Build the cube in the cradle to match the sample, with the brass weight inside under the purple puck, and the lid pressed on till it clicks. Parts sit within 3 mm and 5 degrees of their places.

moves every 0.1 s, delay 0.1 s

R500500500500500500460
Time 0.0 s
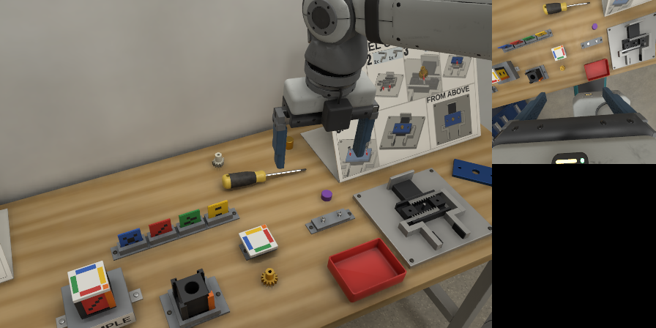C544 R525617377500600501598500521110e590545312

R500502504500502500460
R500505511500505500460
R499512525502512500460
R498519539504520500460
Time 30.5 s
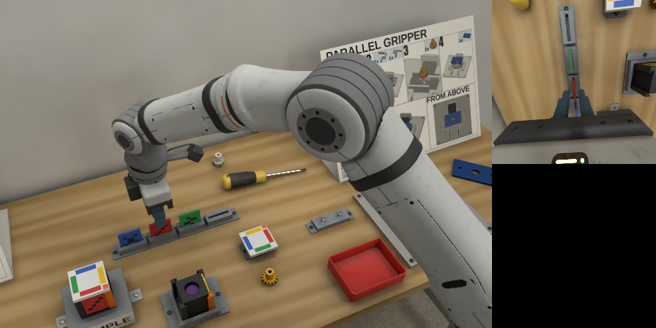C544 R456681400500600500539500408018e524579355

R500503500500500501500
R500501500
hold
R500500500500500500482
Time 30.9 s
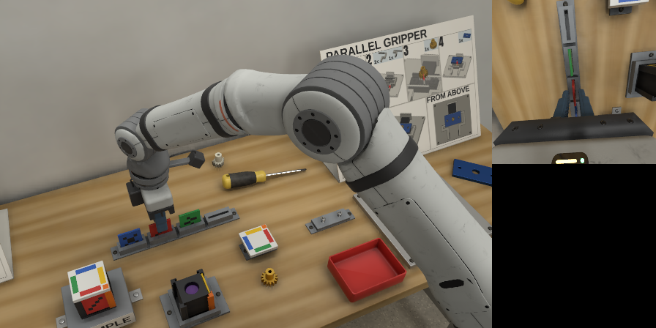C544 R456684400500600500539500408018e523579356

hold
hold
hold
hold
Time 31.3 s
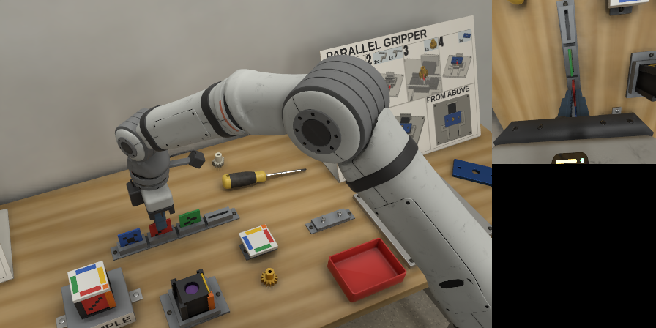C544 R456684400500600500539500408004e523579356

hold
hold
hold
R500491500
R500481499
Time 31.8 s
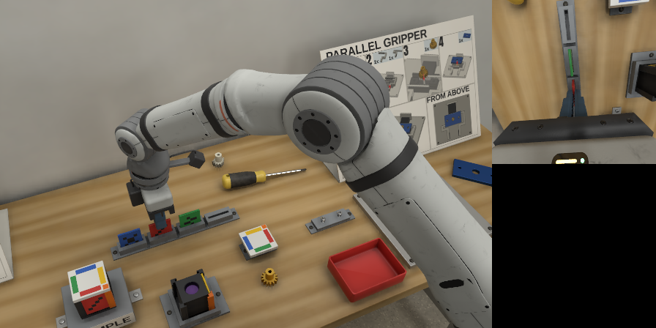C544 R456684400500600500539500408003e523579356

R503465494
R507456486
R516461469
R525474452
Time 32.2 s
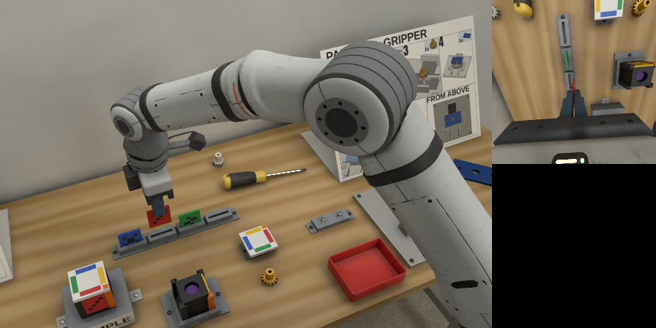C544 R458668396499600500539501408003e528573352

R530487442
R532496440499499499500
R531502442
R528505446
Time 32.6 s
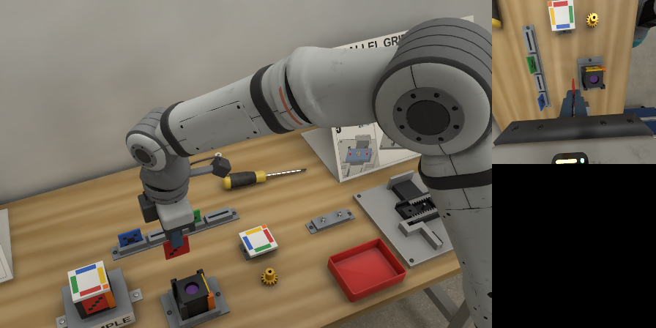C544 R470664371500600500540500408003e541559338

R520508461
R512510477
R505510490
R502507497500500500500
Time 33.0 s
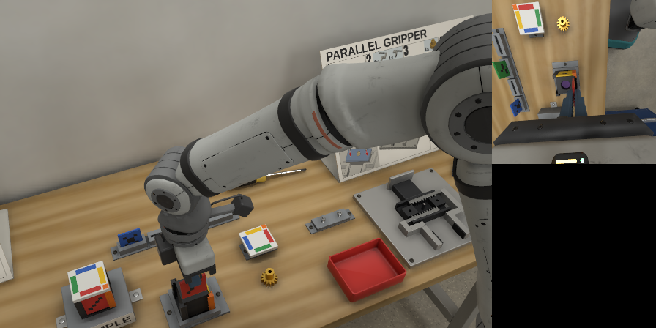C544 R477667356500600500540500408003e548555330

R500504500
hold
hold
R500499500
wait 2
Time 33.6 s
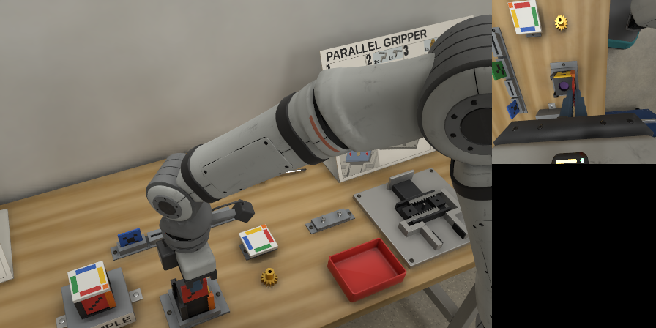C544 R477669356500600500540500408003e547555330

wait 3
R500501500
R501502500
R501503500
R501504501
R500505500
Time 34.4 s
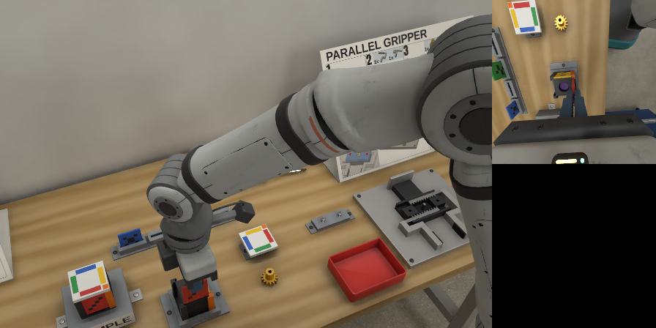C544 R477670356500600500540500408003e547555330

R500505500
R500505500
R501505500
R500505500
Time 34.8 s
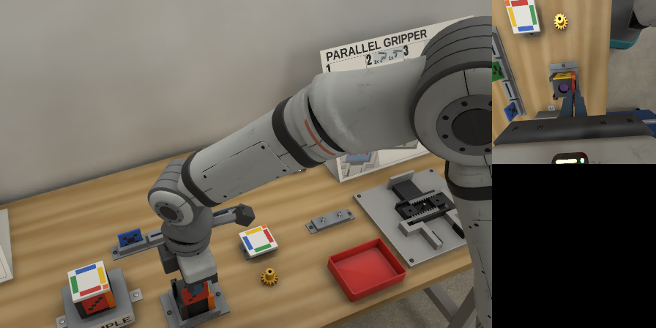C544 R477672356500600500540500408003e546556331

R500505500
R500505500
R500505500
R500505500
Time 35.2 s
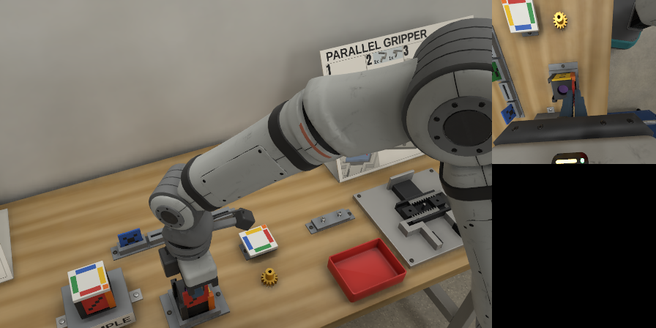C544 R477674356500600500540500408003e544556331

R500505500
R500505500
R500505500
R500505500
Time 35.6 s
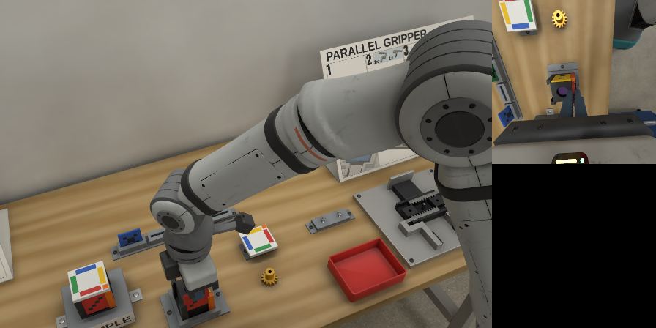C544 R477676356500600500540500408003e543557332

R500505500
R500505500
R500505500
R500503500500500500515
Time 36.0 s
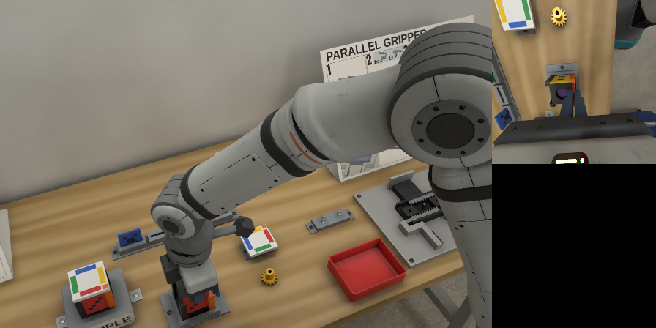C544 R477679356500600500540500408003e542558332

hold
hold
hold
hold
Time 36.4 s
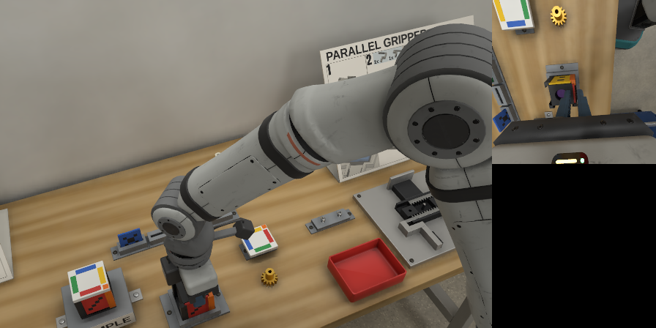C544 R477680356500600500540500408016e541558332

hold
hold
hold
R499494501
R496487504
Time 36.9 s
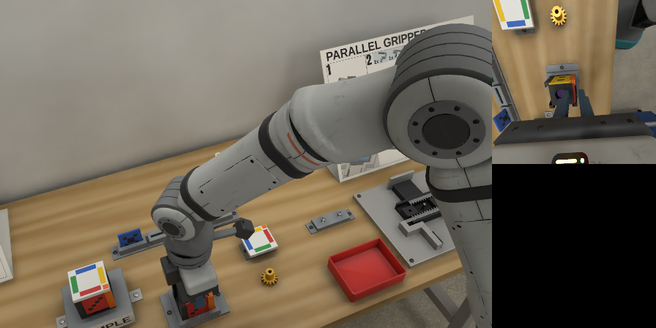C544 R477680356500600500540500408018e541558332

R484486516
R472489528
R463495537500500500500
R459498541
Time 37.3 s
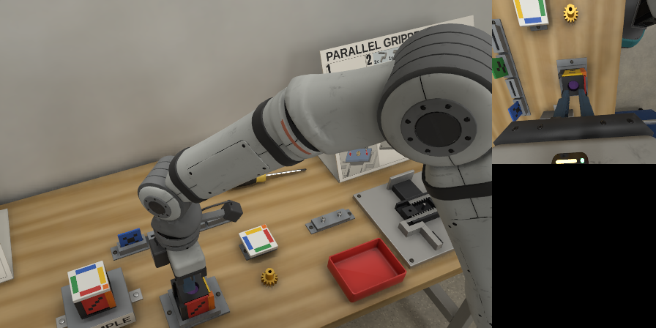C544 R471674363500600500540500408018e539560335

R457499542
R457501541
R460503540
R463505537
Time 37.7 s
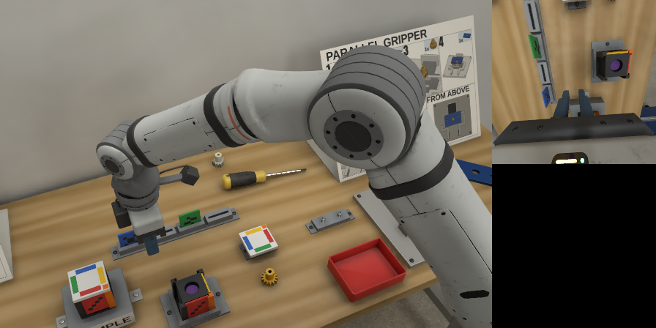C544 R453674381500600500540500408018e526571345

R473507527
R484509515
R493507506
R498505502
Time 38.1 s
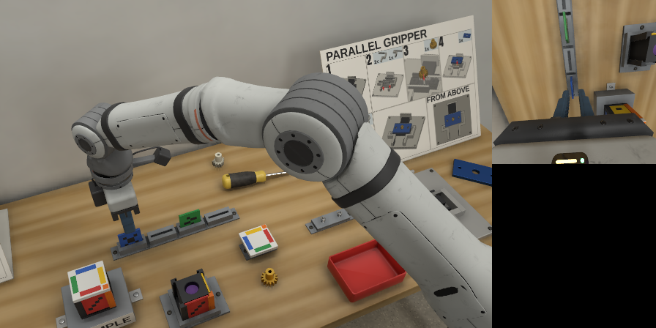C544 R442676393500600500540500408018e517583352

R500502500
R501501499500501500500
hold
hold
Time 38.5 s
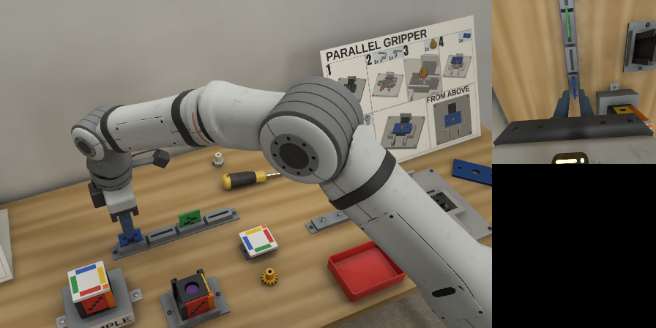C544 R441678394500600500539500408018e517584353

hold
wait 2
R500507500
R500515500
R500515500
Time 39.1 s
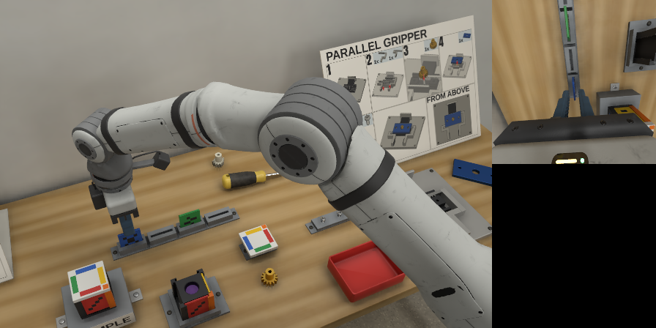C544 R441680394500600500539500408018e516585353

R500510500
hold
R500501500
R500500500500500501482
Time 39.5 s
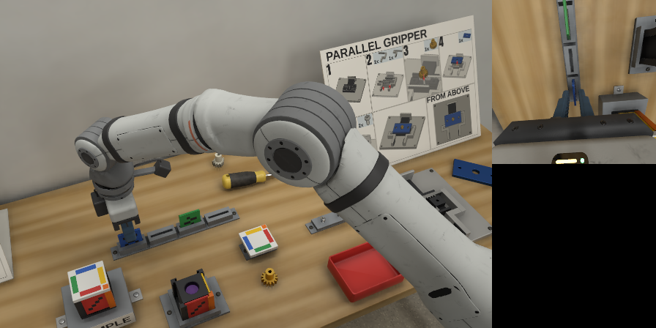C544 R441684394500600500539500408018e515587354

hold
hold
hold
hold
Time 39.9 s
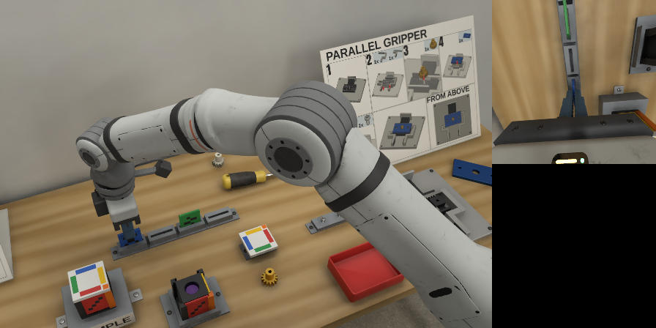C544 R441684394499600500539500408003e515586354

hold
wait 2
R500492500
R501483500500498500500
R502472499500488500500
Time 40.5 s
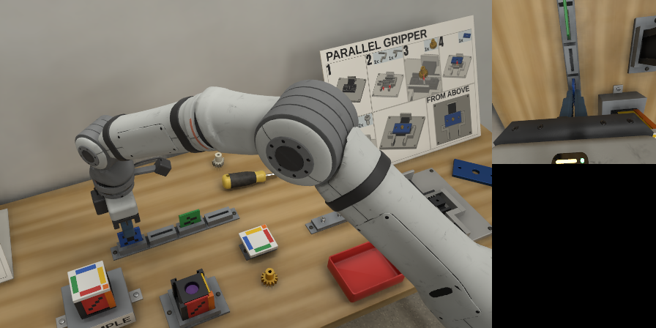C544 R441682394499600500539500408003e516586353

R503467497500476499500
R506469494500465500500
R511476491500457500500
R515483488500453500500
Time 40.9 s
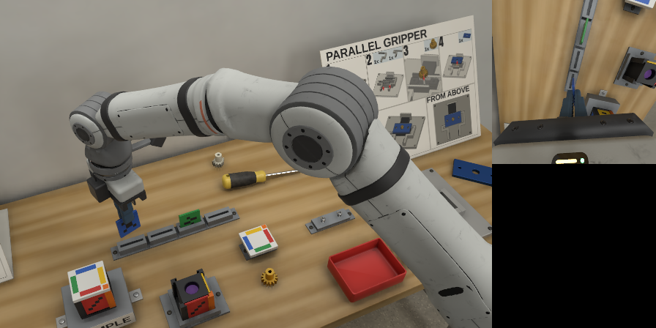C544 R443669392499600500573501431003e520580351

R516488487500453500500
R516492487499453500500
R517494487499453499500
R517496486500453499500
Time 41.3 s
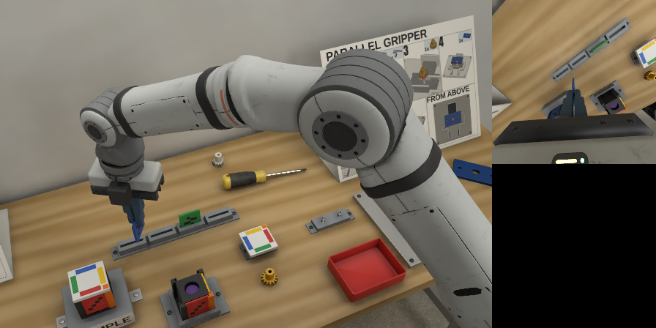C544 R450664386499600500600501496003e526572347

R516498486500452500500
R516499487500452500500
R517500487500453500500
R517500486499453500500
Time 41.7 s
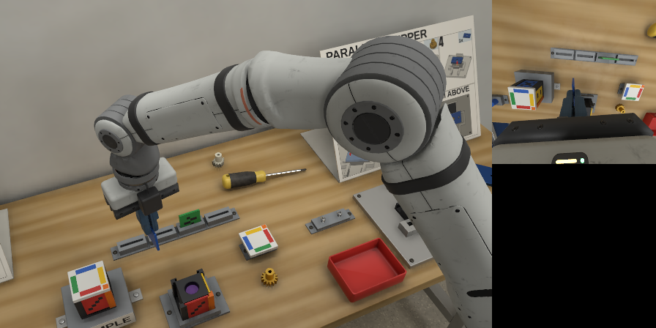C544 R457664380500600500578500562003e532566343

R518500486499453500500
R518500485500453500500
R519501484500453500500
R520503484500454500500
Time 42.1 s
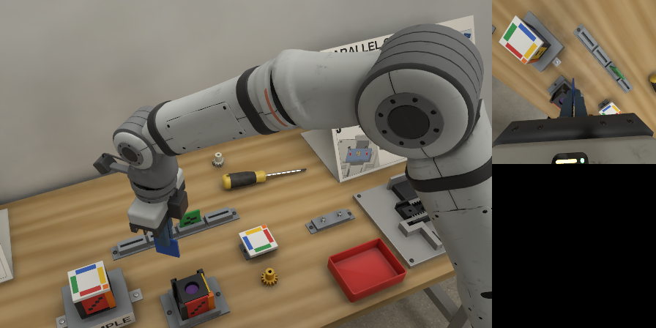C544 R465664374499600500519500598003e538561339

R520505485500458500500
R515507488500468499500
R508508493500479499500
R503508497500490500500
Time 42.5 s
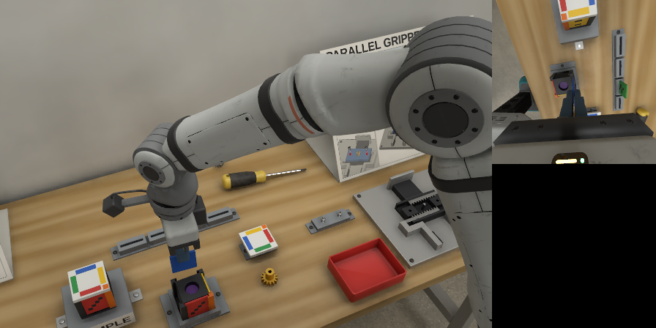C544 R472666368500600500465500594003e543558335

R501505499
R501502500
R500501500
hold
